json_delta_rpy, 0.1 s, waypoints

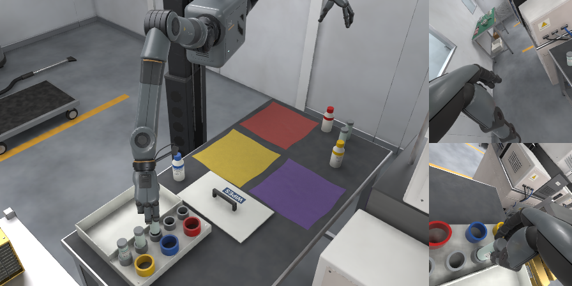R 209 -826 141, -4 0 -100, 51 -86 -2, 21, tips 17 28 123, 25 65 125, 6 65 124, -14 42 57. L 478 266 360, -1 -1 -100, -100 0 1, 96, tips 17 13 122, 29 -106 123, 6 -107 125, -18 -107 121. Base. Camera 700 -1469 1039, -32 71 -63, 91 41 0

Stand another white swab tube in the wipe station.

{"right": {"position": {"x": 1.6, "y": -0.5, "z": -5.7}, "rotation": {"roll": -0.1, "pitch": -0.6, "yaw": 0.0}, "grip": 0.07, "thumb": {"thumb_x": 1.0, "thumb_y": 7.3, "thumb_z": -1.7}, "index": {"index_x": -0.5, "index_y": -6.4, "index_z": -1.8}, "middle": {"middle_x": 0.0, "middle_y": -2.3, "middle_z": -0.9}, "ring": {"ring_x": 0.2, "ring_y": -0.4, "ring_z": 0.0}}, "left": {"position": {"x": 0.1, "y": 0.2, "z": 0.2}, "rotation": {"roll": 0.3, "pitch": -0.4, "yaw": 0.2}}}
